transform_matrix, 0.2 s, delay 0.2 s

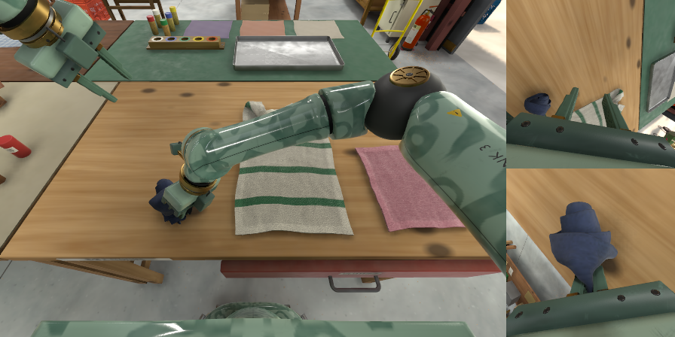R 368 167 828, -12 43 -89, 77 -53 -36, 9. L 542 274 1049, 37 -17 -91, 78 -47 41, 45. Base. Head 0 54. Camera 178 0 1271, 58 0 -81, 0 -100 0
right matrix: 0.629 0.768 -0.120 0.368 0.729 -0.530 0.433 0.167 0.269 -0.360 -0.893 0.828; gripper: 0.009
left matrix: 0.502 0.780 0.375 0.542 0.864 -0.473 -0.172 0.274 0.043 0.410 -0.911 1.049; gripper: 0.045
base: 0.000 0.000 0.000
head: 0.001 0.951

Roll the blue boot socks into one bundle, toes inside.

right matrix: 0.634 0.765 -0.118 0.369 0.726 -0.535 0.433 0.166 0.268 -0.360 -0.893 0.829; gripper: 0.049
left matrix: 0.477 0.804 0.355 0.538 0.878 -0.453 -0.154 0.277 0.038 0.385 -0.922 1.048
head: 0.002 0.951
